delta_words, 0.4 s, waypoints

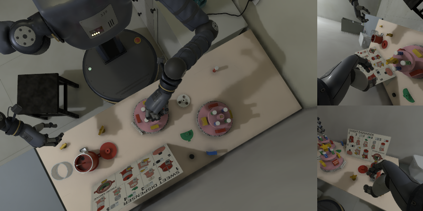R -418 999 23, 46 85 25, 54 -4 -84, 30, tips 15 24 124, 24 69 125, 7 69 125, -10 40 66, -21 39 59. L 5 940 87, 25 82 -51, 89 0 45, 27, tips 15 -26 124, 24 -68 125, 6 -68 125, -10 -40 66, -22 -39 60. Camera 1201, 0 99 13, 100 0 0

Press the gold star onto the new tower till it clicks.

R right 0 open 1t500500500i500500500m500500500r500500500l501500500 L left 143 down 37 near 16 tipnear 1 cw 22 open 1t500500500i500500500m500500500r500500499l500500500
